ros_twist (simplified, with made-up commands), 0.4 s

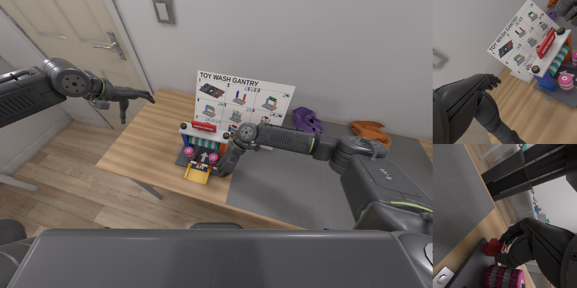R 368 -20 56, 13 42 -90, -96 29 -1, 15, tips 12 23 105, 19 50 105, 6 51 105, -9 36 47, -18 35 43. L 502 279 253, 0 0 -100, -82 57 0, 81, tips 12 23 95, 18 -102 96, 3 -103 97, -11 -103 94, -24 -97 79. Base. Head 0 56. Camera 124 2 622, 55 0 -83, 1 -100 0

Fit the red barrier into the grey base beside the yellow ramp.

right_twist: {linear: {x: 0.000, y: 0.000, z: 0.000}, angular: {x: 0.00, y: 0.00, z: 0.00}}
right_gripper: {position: 0.004}
right_thumb: {thumb_x: -0.004, thumb_y: -0.050, thumb_z: 0.018}
right_index: {index_x: 0.004, index_y: 0.023, index_z: 0.010}
right_middle: {middle_x: 0.002, middle_y: 0.025, middle_z: 0.014}
right_ring: {ring_x: 0.000, ring_y: 0.000, ring_z: 0.000}
right_little: {little_x: 0.000, little_y: 0.000, little_z: 0.000}
left_twist: {linear: {x: 0.000, y: 0.000, z: 0.000}, angular: {x: 0.00, y: 0.00, z: 0.00}}
left_gripper: {position: 0.081}
left_thumb: {thumb_x: 0.000, thumb_y: 0.000, thumb_z: 0.000}
left_index: {index_x: 0.000, index_y: 0.000, index_z: 0.000}
left_middle: {middle_x: 0.000, middle_y: 0.000, middle_z: 0.000}
left_ring: {ring_x: 0.000, ring_y: 0.000, ring_z: 0.000}
left_little: {little_x: 0.000, little_y: 0.000, little_z: 0.000}
cmd_vel: {linear: {x: 0.000, y: 0.000}, angular: {z: 0.000}}
head: {pan: 0.00, tilt: 0.00}
